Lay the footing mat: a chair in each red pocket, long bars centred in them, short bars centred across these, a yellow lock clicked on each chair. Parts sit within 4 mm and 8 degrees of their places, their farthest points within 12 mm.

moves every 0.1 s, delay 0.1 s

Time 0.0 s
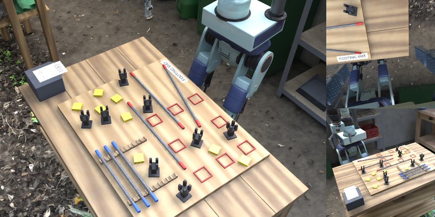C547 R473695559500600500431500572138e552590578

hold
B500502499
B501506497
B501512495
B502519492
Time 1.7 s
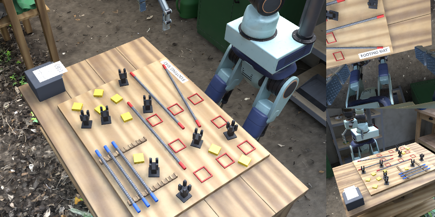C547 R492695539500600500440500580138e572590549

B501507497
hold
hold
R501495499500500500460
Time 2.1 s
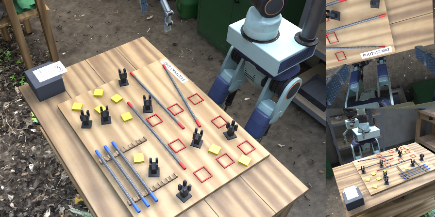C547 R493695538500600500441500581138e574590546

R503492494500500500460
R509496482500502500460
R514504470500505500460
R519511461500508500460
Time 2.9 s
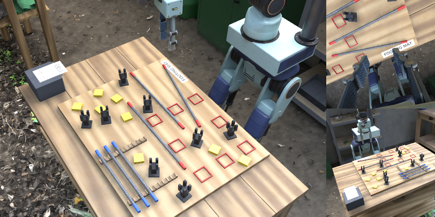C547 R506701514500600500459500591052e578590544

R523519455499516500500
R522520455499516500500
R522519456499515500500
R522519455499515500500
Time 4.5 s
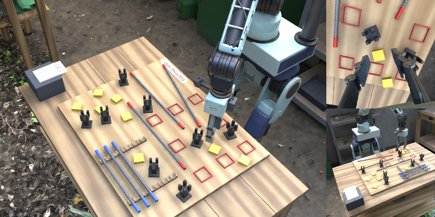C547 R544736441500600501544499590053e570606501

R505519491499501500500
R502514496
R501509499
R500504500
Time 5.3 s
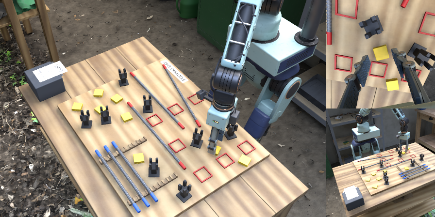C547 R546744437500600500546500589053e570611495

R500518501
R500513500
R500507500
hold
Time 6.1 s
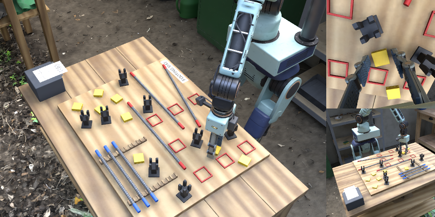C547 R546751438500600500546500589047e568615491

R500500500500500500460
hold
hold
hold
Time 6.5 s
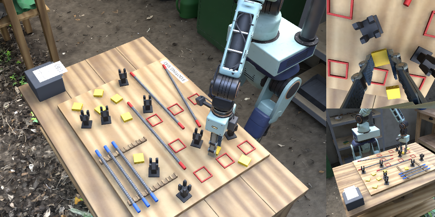C547 R546751438500600500546500589033e568615491

R500499500
R500497500
R500493500
R499487500
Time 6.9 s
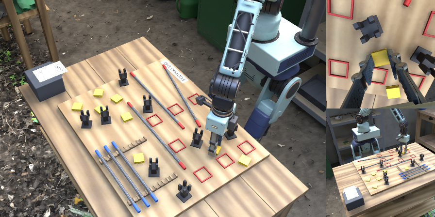C547 R546750438500600500546500589033e568615492

R497474501
R493463502
R484459504500502500500
R473463505500504500500
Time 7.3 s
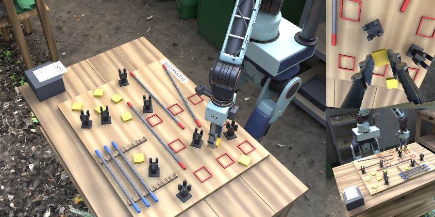C547 R544738438500600499546501589033e570609497

R461477508500506499500
R454492510501509499500
R451506511501510500500
R450513511500511501500
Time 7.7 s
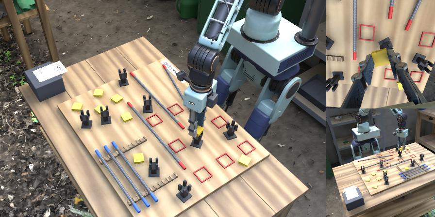C547 R526729442501600500556499583033e566607502

R452515510499511501500
R451515511499510500500
R452515510500510500500
R451515511500511501500
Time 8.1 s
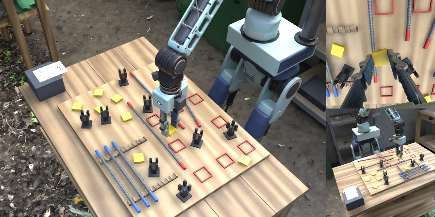C547 R505736446501600500568499574033e555615499

R453515510500510501500
R456514509500509501500e474522501
R462513509500508501500e477521502
R467512508499506501500
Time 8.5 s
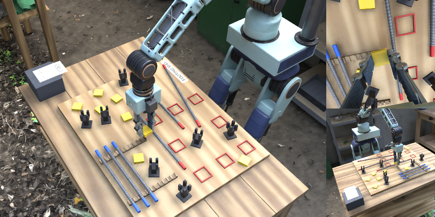C547 R485742450501600500578499562033e543625498

R476511505499503501500
R481510503500502501500
R489508502
R495507501
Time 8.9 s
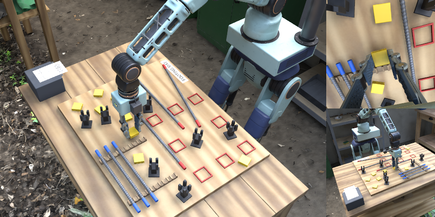C547 R475747452500600500581500558033e536633498

R498508501
R499508500
R500507500
R501505500
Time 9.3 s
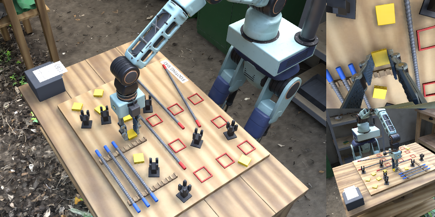C547 R474750452500600500581500558033e535635498

hold
hold
R500501500500500500515
hold
hold
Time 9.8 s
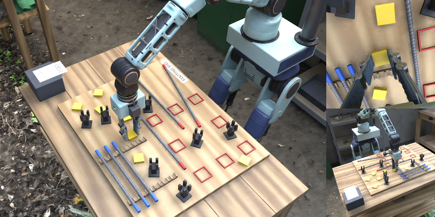C547 R474751452500600500581500559033e534636497

hold
R501499500
R501494500
R502485499
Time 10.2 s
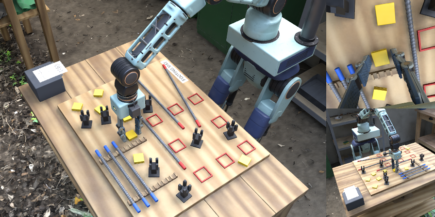C547 R474751452500600500581500558048e535636497

R509473497500498500500
R517466495500496500500
R526469493500491500500
R531480493500485499500
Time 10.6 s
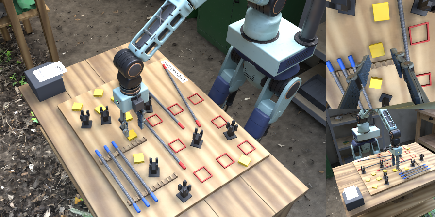C547 R478741451500600499579501561048e539628499

R531488492501482499500
R529493492501482500500
R529496492500482500500
R529498492500481499500
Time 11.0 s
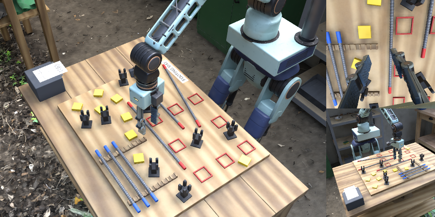C547 R491734448500600500562500578048e546620501

R529498492500481499500
R529498492500481500500
R529498492500481500500
R530499492500481500500
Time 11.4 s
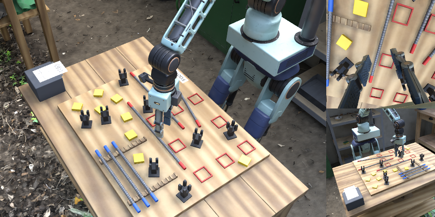C547 R504733445500600500537501593048e551615502

R529499492500481499500
R529498492501481499500
R529498492501482500500
R529498493500482500504
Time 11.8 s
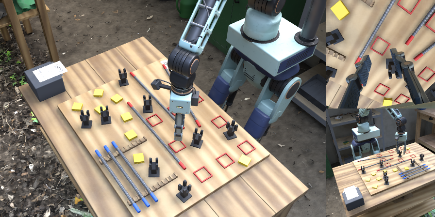C547 R517733441500600500509500600048e556612502

R530499493500481499500
R529498493500481500500
R529498492500481500500
R529498492500482499500
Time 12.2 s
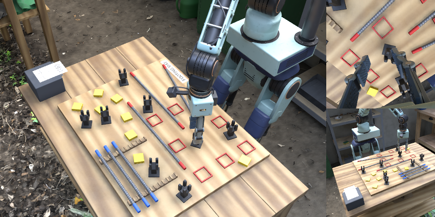C547 R530732438500600500480500598052e560609503

R529499492500482499500
R528499492500481500500
R529498492500481500500
R529498492500482500500
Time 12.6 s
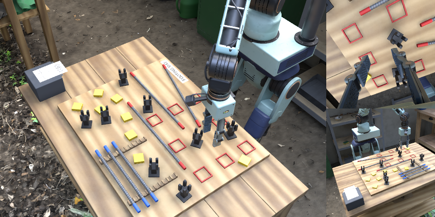C547 R543731435500600500453500588052e564608503

R528500493500482500500
R530501492500481500500
R530504492500482499500
R530507492500483499500
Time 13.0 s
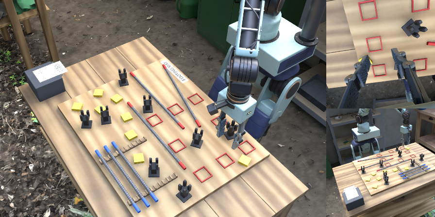C547 R556731432500600500430500572052e567607501

R528513493500486500500
R525518493500489500500
R518521495500494500500
R510520498500498500500e497510489
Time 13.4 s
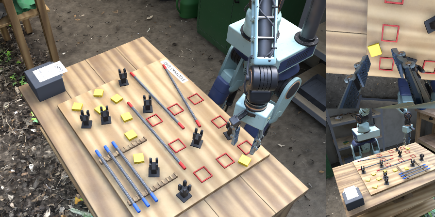C547 R568736429500600500416500555052e569610497

R504515499e495508493
R501510500e497504496
Re499502498
hold
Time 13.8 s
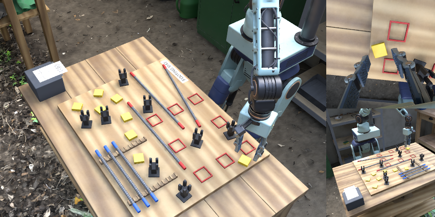C547 R571743428500600500415500553052e569613493

hold
hold
R500509500
R500518500500499500500
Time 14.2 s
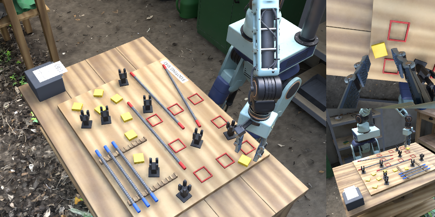C547 R571743428500600500415500553052e568613493

R500520500
R500514499
R500507500
hold
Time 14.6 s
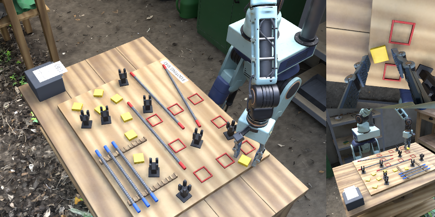C547 R571751428500600500415500553052e568617490

hold
R500500500500500500460
R500500500500500500460
R500500500500500500460
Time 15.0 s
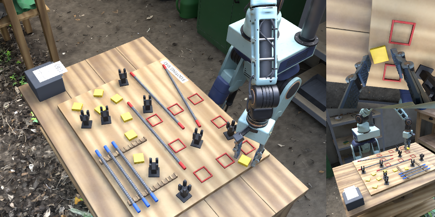C547 R571751428500600500415500553045e568617489

R500500500500500500461
hold
hold
hold
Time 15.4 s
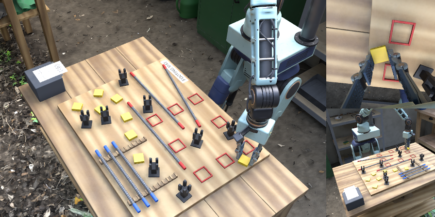C547 R571751428500600500415500553033e568617489

R500499500
R500498500
R500493500
R498488500
R492477501
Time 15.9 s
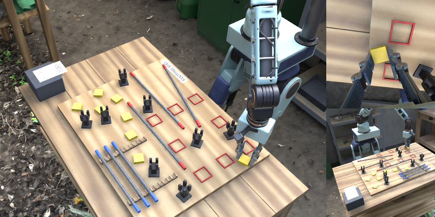C547 R571750428500600500415500553033e568616490

R483467501500501500500
R470468503500504500500
R460476504501506499500
R452485504501508499500
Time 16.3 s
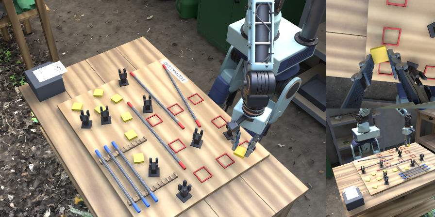C547 R564738429500600499416500555033e566611497

R449492504500509500500
R449497505500508501500
R449497505500508501500
R448497505500509501500
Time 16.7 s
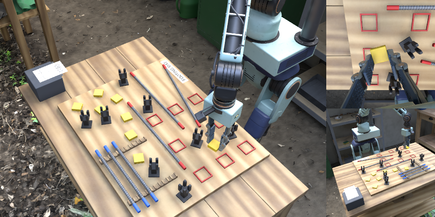C547 R542733431501600500424500564033e558612500

R450498505500509500500
R450500504500508500500
R449502504500508501500
R453509504500508501500
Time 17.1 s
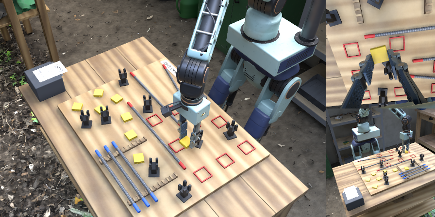C547 R520732432501600500433500574033e550617501

R459516504500507501500
R469523503499505501500
R480525501499503501500
R489523501
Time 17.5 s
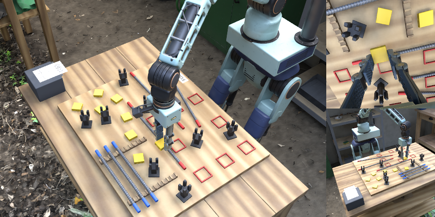C547 R502739433501600500441500580033e541626499

R495520500
R499514500
R500509500
R501508500
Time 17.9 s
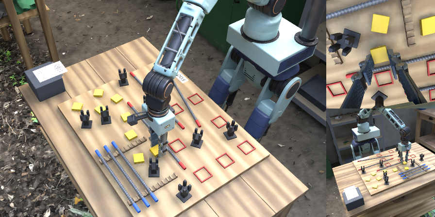C547 R498747434500600500442500581033e539631497

R501508500
R500507500
R500505500
hold
